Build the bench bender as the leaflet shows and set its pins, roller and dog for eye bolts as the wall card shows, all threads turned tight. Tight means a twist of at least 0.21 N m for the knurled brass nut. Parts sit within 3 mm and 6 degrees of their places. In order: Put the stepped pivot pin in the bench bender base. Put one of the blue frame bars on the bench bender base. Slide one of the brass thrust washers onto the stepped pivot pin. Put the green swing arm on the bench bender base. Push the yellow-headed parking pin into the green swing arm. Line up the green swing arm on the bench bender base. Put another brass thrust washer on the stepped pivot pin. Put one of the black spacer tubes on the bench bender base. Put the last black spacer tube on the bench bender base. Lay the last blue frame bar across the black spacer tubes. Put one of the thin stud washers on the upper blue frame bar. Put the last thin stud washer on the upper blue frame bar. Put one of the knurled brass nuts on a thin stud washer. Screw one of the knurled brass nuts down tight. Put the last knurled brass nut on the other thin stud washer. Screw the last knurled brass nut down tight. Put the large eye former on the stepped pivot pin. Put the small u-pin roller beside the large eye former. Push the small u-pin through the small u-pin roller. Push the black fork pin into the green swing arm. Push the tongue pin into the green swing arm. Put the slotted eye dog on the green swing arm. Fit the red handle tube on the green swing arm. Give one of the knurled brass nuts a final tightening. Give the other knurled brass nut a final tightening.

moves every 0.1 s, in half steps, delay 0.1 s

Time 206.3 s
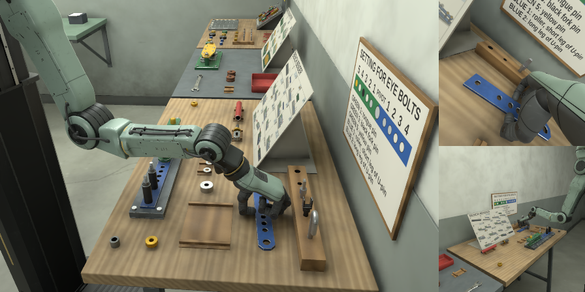C530 R522659429500600500600500497019t523529629i525582630m508553578r487550570e412606457

R499500503
R499492503
R501480502
R503468501
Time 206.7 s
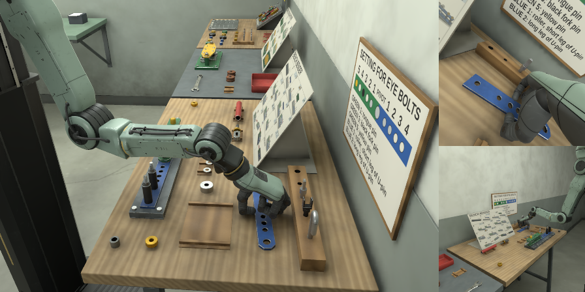C530 R522658429500600500600500497020t523529630i525581631m508553576r487551568e412606457

R502464499
R499474498
R499482498
R500488500t503523489r500501499
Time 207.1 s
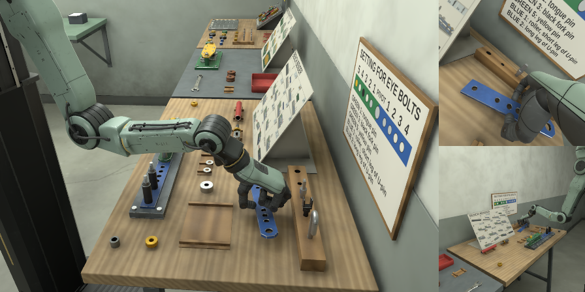C530 R522653429500600500600500497020t522529630i525581631m508553576r487551568e412606457

hold
hold
hold
hold
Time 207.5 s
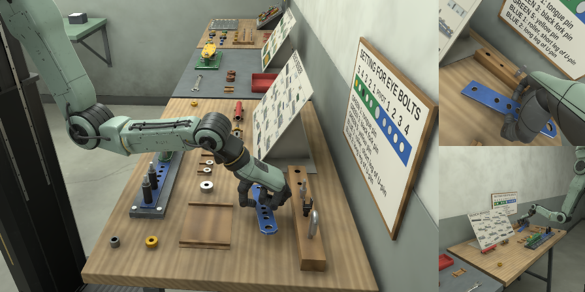C530 R522652429500600500600500497020t522529630i525581631m508553576r487552567e413606457

R500510500
R500522500
R500524500
R500518500
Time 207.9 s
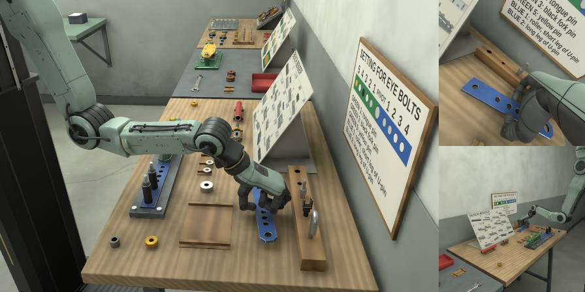C530 R523655429500600500600500497020t523529630i525581631m508553576r487552567e413606457

R498512501
R498510501t502518493i501484492
R498510501t501506498i500494498
Rt500499501i500499500
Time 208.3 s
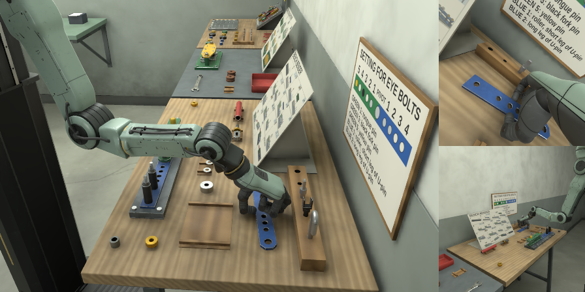C530 R523658429500600500600500497019t523529629i524582631m508553576r487552567e413606457

Ri501500500
Rt500498501
Rt500498500i500501499
Rt500496500i500503499
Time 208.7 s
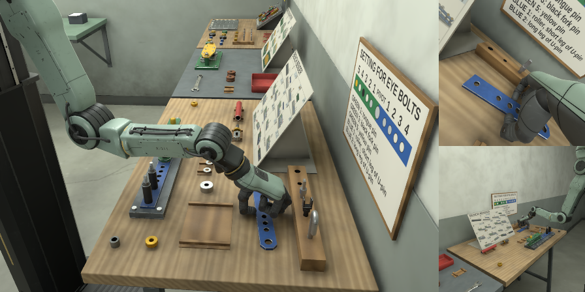C530 R523658429501600500600499497022t523527630i525583631m508553576r487552567e412606457

Rt499492500i498508499m500499504r500499504
Rt499492501i498509499m500500507r500497507
Rt499494501i498507500m500500507r500497508
Rt499497501i498502500m500500507r500498508
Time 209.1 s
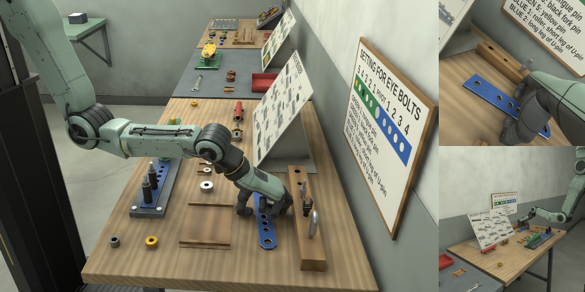C530 R523658429500600500600500497033t522520630i523592630m508553582r487549574e412606457

Ri499498500m500499506
Rm500499505r500500504
Rt499499501m500500503
hold
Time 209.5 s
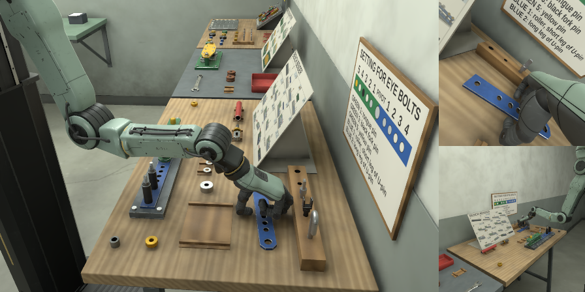C530 R523658429500600500600500497032t521520630i522590630m508552589r487548580e412606457

R499502498
R501502502500498500500t500500501
R500502504500496500500
R502502506500496500500
R503502508500496500500
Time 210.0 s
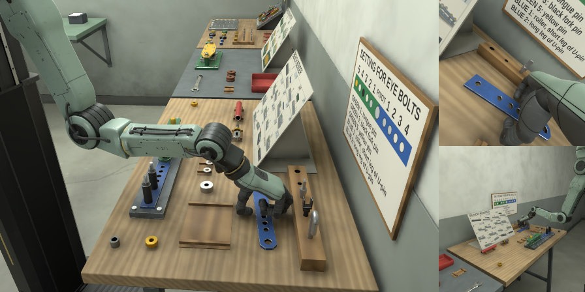C530 R523658430500600500600500499032t521521630i522590630m508552589r487548580e413606457

Rt501501500
R499502503
hold
hold
R500502500t501500501
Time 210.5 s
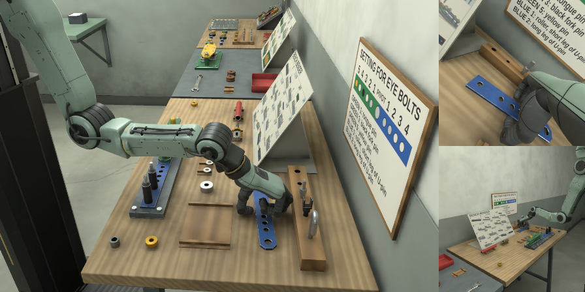C530 R523658430500600500600500500031t521522630i522590630m508552589r487548580e413606457

hold
R501504502t501502499i500498500
Rt501505498i500495500
hold
Ri501495500
Rt501500500i500496501
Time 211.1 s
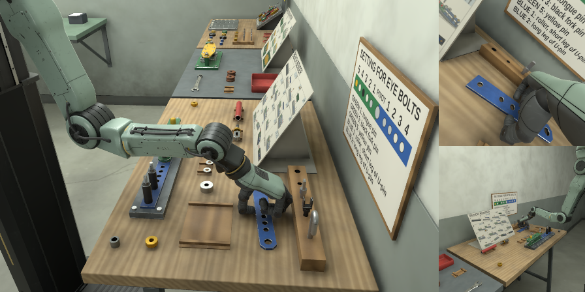C530 R523659431500600500600500500025t522526629i522587630m508552589r487548580e413606457

Rt500499500i500496501
Rt500499500i500496501
R499502498i501495500
R499504498t500508498i501493497m500500499r500500499
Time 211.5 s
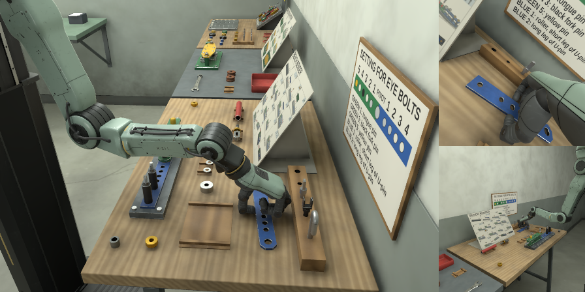C530 R523658431500600500600500500023t522525629i523582631m508552589r487548580e413606457

Rt501517495i502486493m500500496r500500496
R497504499t502524492i503481490
Rt502522493m500500496r500500496
Rt502523492i504478490m500500496r500500497
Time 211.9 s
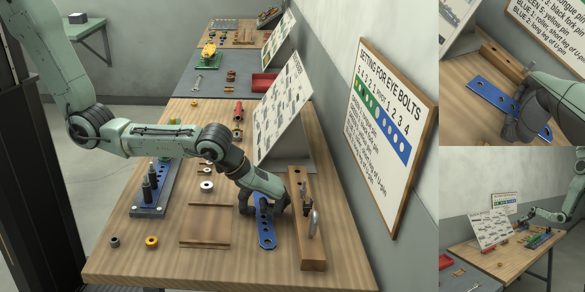C530 R523659431500600500600500500020t522528629i523582630m508552585r487548576e413606457

Rm500500496r500500497
R500506500m500500496r500500497
Rm500500496r500501497
hold
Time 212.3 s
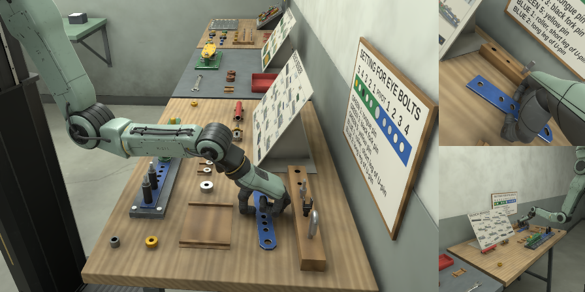C530 R523659430500600500600500500020t522528629i523582630m508553580r487549572e413606457

Rm500500497r500501497
hold
R500504500m500501498r500501498
R500498500
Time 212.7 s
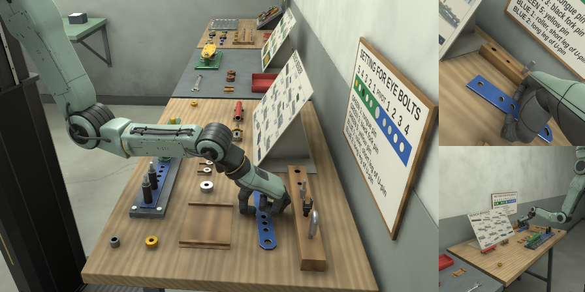C530 R523659430500600500600500500020t522528629i523582630m508553577r487550569e413606457

R500488500m500501499r500502499
R500476500
R500466500
R500468500
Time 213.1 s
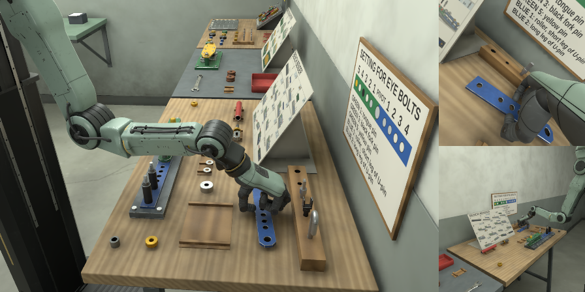C530 R523655431500600500600500500020t522528630i523581631m508554576r487552568e413606457

R500474500
R502482499t502523489
hold
hold
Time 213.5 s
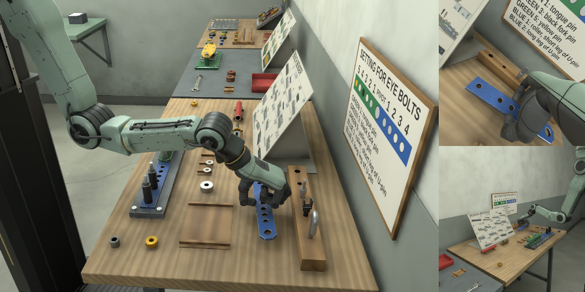C530 R523652430500600500600500500020t523528631i523581631m508554576r487552568e413605457

hold
hold
R495496496502508499500
R490496492502518499500
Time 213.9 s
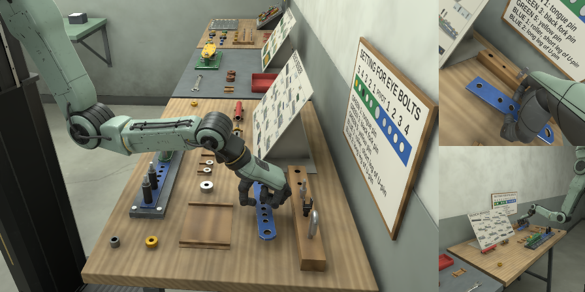C530 R523652430500600501600500498020t523528631i523581631m508554576r487552568e413606457

R486496490501526502500
R482494487501534502500
R481496486503536501500
R481498486503536501500
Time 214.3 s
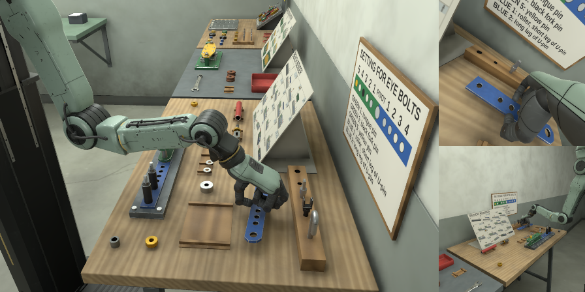C530 R519652427500600502597501474020t523528631i523581631m508554576r487552568e409607459

R483496485501536502500
R481496486501536502500
R481496486501536502500
R480496484501536502500
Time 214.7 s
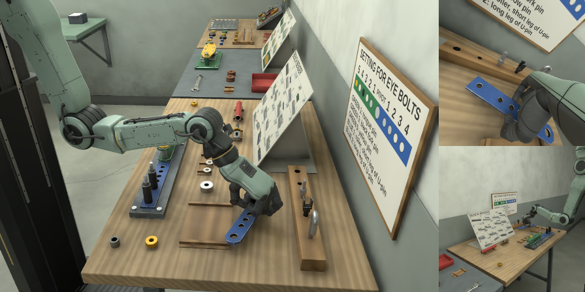C530 R515652425500600504587502451020t523528631i523581631m508554576r487552568e407608460

R481496486503536501500
R481496486503536501500
R481496486501534502500
R481496486501534502500
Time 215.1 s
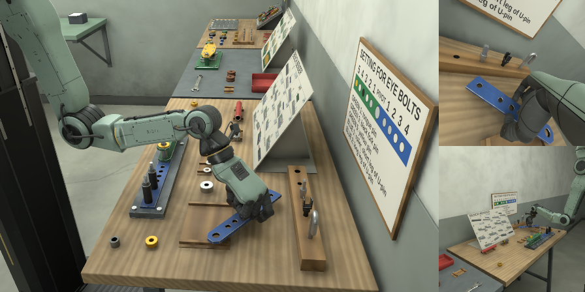C530 R511652421501600506567504426020t523528631i523581631m508554576r487552568e405608462

R481496486501536502500
R480496484501536502500
R481496486503536501500
R483496485503536501500
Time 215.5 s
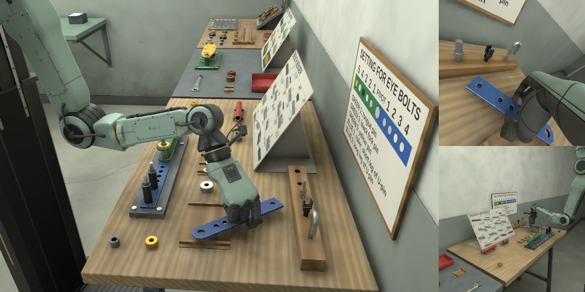C530 R507652418502600507544506410020t523528631i523581631m508554576r487552568e406608462

R484496482502536503500
R485496476502536503500t501523488i504479490
R492494455503536501500
R501494431502534499500
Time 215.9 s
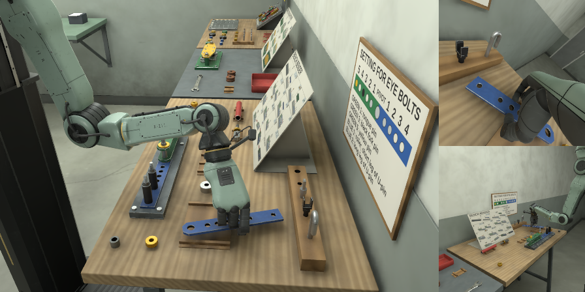C530 R504651411504600509517508402020t523528630i523581631m508554576r487552568e411607460

R506494417502534499500
R509496414501534502500
R508496424501528502500
R505498442500522500500
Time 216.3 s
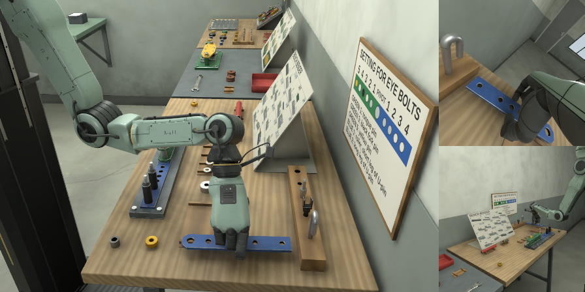C530 R505651395506599509494509401020t523529630i523581632m508554576r487552568e419603454

R503506467499512498500
R500512488499504498500
R497510499
hold
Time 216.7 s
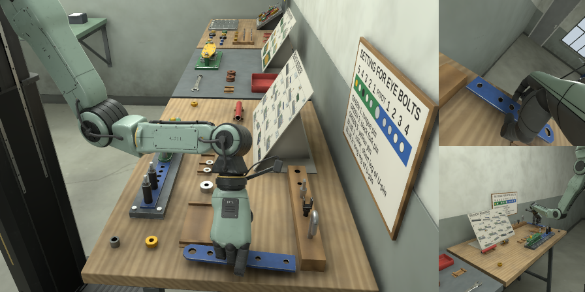C530 R506654388507599509486510401020t523529630i523581632m508554576r487552568e424600450

hold
hold
hold
hold
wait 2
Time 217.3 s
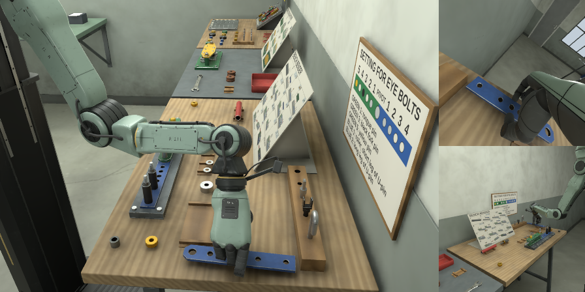C530 R506654388507599508486509401020t523529630i523581632m508554576r487552568e423600450

R498494501
hold
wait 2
R500506500496500500500
R503516501492500503500
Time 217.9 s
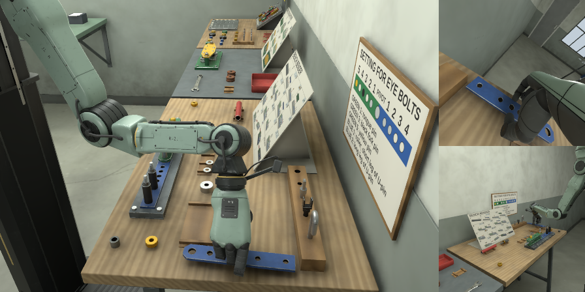C530 R506654388507599508486509401020t523529630i523581632m508554576r487552568e423600450

R501516502494500502500
R501512502t500518493i503483492
Rt500506498i501494498
Rt500499500i500500501
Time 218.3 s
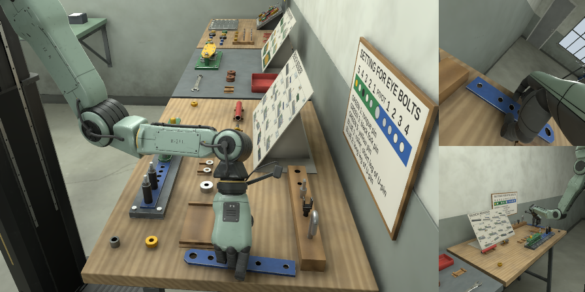C530 R506658388506600504486505401020t522529630i523581631m508554576r487552568e423600451

R500500500i500501500
Rt500499500i500502500
Rt500499500
Rt500496500i499503500
Rt500492500i499507499m500499504r500499503
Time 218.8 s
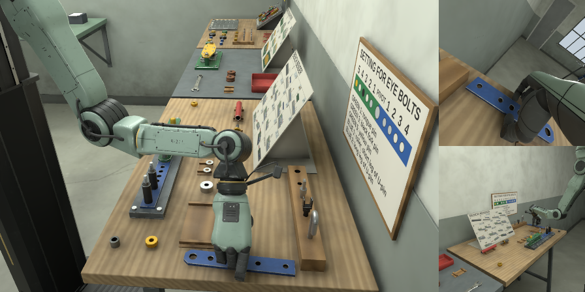C530 R506658388506600504486505401022t522527630i523583632m508554576r487552568e423600451

Rt499493502i499508500m500499508r500499506
Rt499497501m500498509r500499506
Rt499501500m500500507r500499506
Rm500500505r500498505
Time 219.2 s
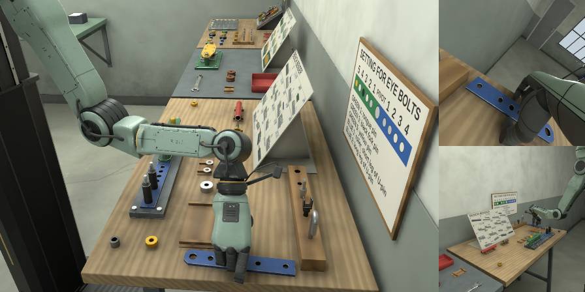C530 R506658388506600504486505401032t521521631i522591631m508552585r487550574e423600451

Rm500501504r500498505
hold
Ri499501501
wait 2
R500480500500496500500t501501498i500499499
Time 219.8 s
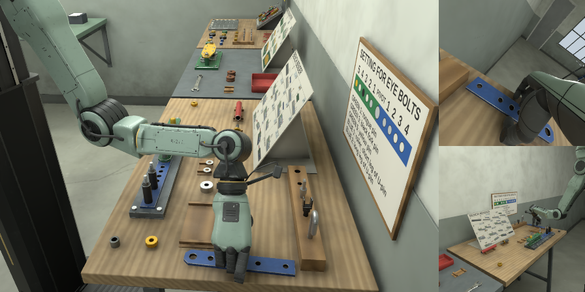C530 R506658388506600504486505401031t521522631i521591632m508553589r487548579e423600451

R500460500498492501500i500499498
R498468501499482503500
R498486501499470503500
R500492500499464503500
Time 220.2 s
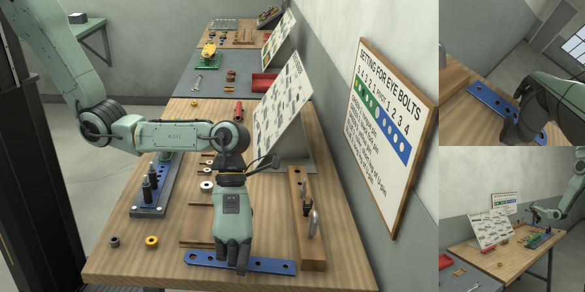C530 R506652389505600504494505400030t522523629i522590630m508553589r487548579e422601451

R500494500499462503500
R500494500499462503500
R498492501499464503500
R498492501498464501500
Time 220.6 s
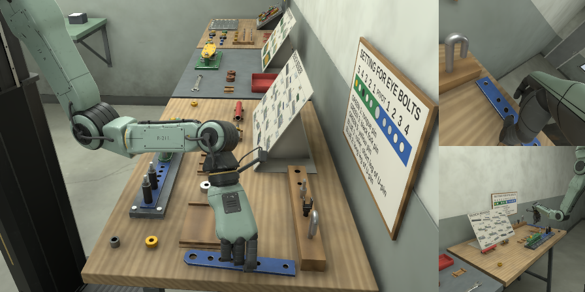C530 R506651389501600505523504403030t522523629i522590630m508553589r487548579e417603452

R498494501498464501500
R498496501498464501500
R500498500497464499500
R500496500497464499500
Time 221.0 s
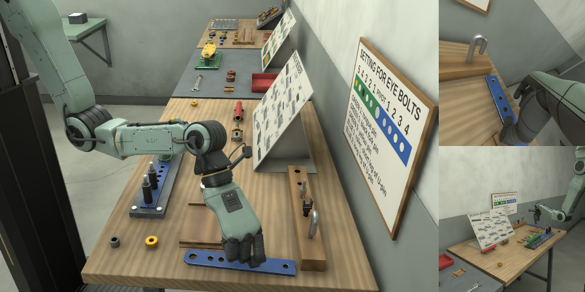C530 R505649389498600503549504413030t522523629i522590630m508553589r487548579e413605452

R498498501497464499500
R498498501498464497500
R498498501498464497500
R498498501496464498500
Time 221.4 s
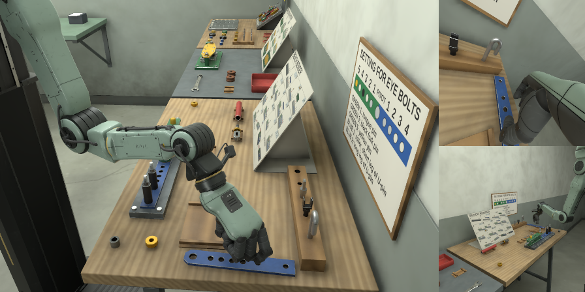C530 R505649389499600500574501433030t522523629i522590630m508553589r487548579e409606451

R500498500496464498500
R500500500497464499500
R498500501497464499500
R498498501496462498500
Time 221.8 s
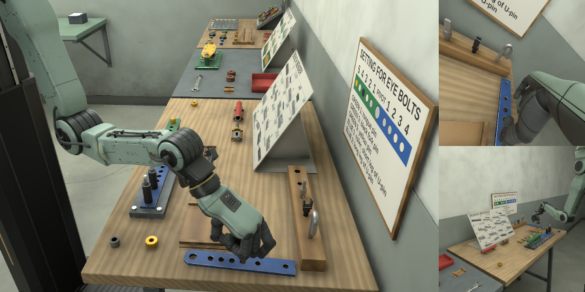C530 R505648389500600497588499453030t522523629i522590630m508553589r487548579e408606450

R500498500496462498500
R500498500497464499500
R497498499499464498500
R498498501499464498500
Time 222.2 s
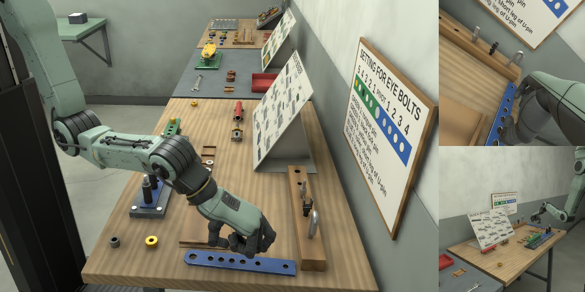C530 R505648389503600494599496484030t522523629i522590630m508553589r487548579e408605446

R498498501497464499500
R500498500496464498500
R498500501497464499500
R497498499497464499500
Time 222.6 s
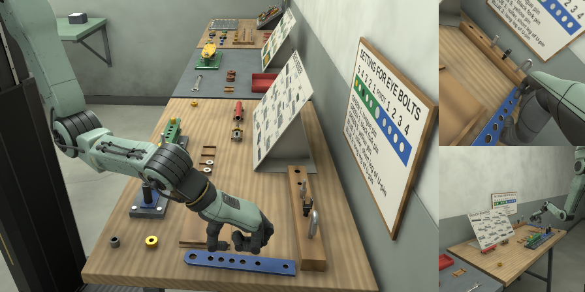C530 R505648389506600493599495509030t522523629i522590630m508553589r487548579e410604443

R500498500497464499500
R500498500497464499500
R499498498496464498500
R497498499496464498500
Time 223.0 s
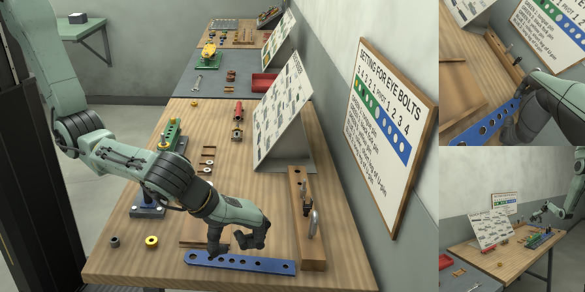C530 R505647389509599492591495540030t522523629i522590630m508553589r487548579e414600436

R498498501497464499500
R500498500497464499500
R500498500497464499500
R499498498497464499500
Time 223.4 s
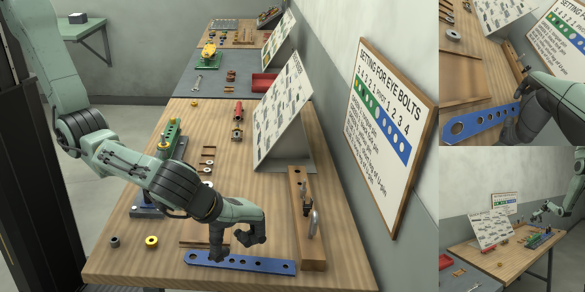C530 R505647389512599492578495562030t522523629i522590630m508553589r487548579e417597432

R497498499497464499500
R498498501497464499500
R500498500497464499500
R500498500497464499500
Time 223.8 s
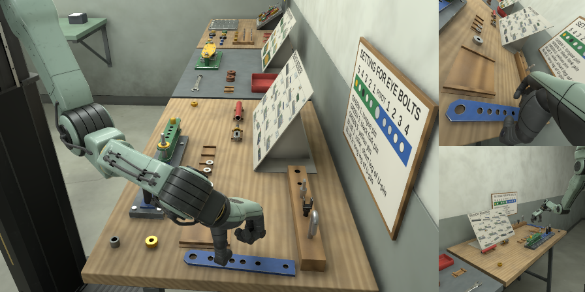C530 R505646389516599494555497584030t522523629i522590630m508553589r487548579e424591425

R498498501497464499500
R498498501497464499500
R500498500496466500500
R500502500496472500500
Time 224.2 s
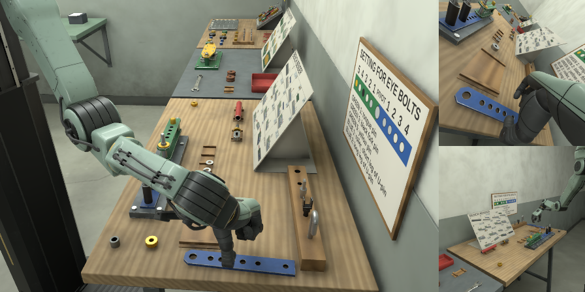C530 R504646389518598496532498595030t522523629i522590630m508553589r487548579e428586422

R500506500497478499500
R500514500500486500500
R499520498
R499514498
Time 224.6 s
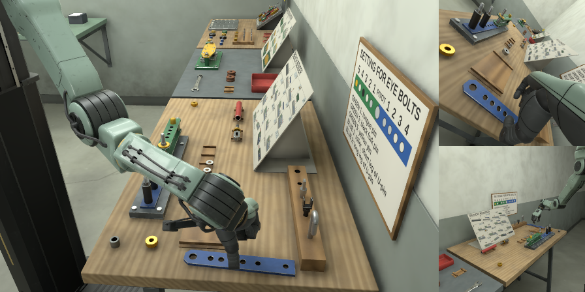C530 R505648389519598497515500599030t522523629i522590630m508553589r487548579e433582419

hold
hold
hold
hold
R501516502
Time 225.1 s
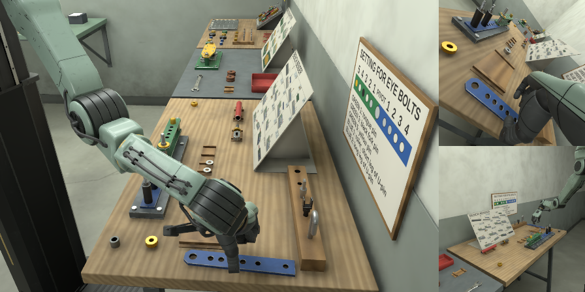C530 R504650389519598497515500599030t522523629i522590630m508553589r487548579e433581419

R502530503
R504530502
R503526501
R500520500
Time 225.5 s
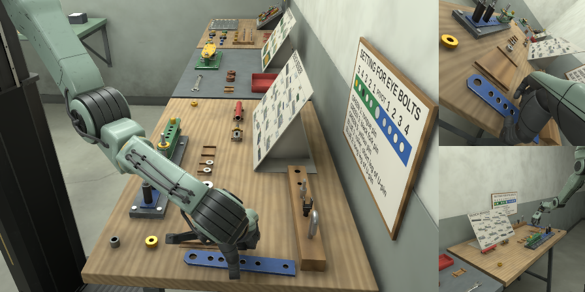C530 R505655390518598497515500599030t522523629i522590630m508553589r487548579e434580418

R500514500
R500508500
hold
hold
